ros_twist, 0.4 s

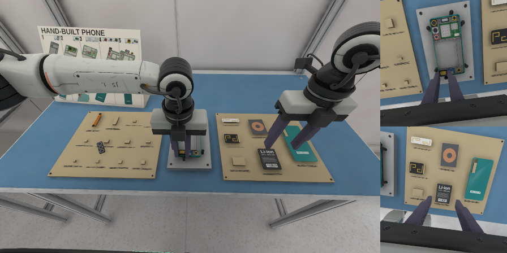R 399 -248 99, 0 1 -100, 1 -100 -1, 66. L 395 37 43, 0 0 -100, 1 -100 0, 21. Base. Head 2 50. Camera 147 3 459, 65 2 -76, 3 -100 0

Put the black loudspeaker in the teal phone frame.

right_twist: {linear: {x: 0.000, y: 0.000, z: 0.000}, angular: {x: 0.00, y: 0.00, z: 0.00}}
right_gripper: {position: 0.066}
left_twist: {linear: {x: 0.000, y: 0.000, z: 0.000}, angular: {x: 0.00, y: 0.00, z: 0.00}}
left_gripper: {position: 0.036}
cmd_vel: {linear: {x: 0.000, y: 0.000}, angular: {z: 0.000}}
head: {pan: 0.00, tilt: 0.00}
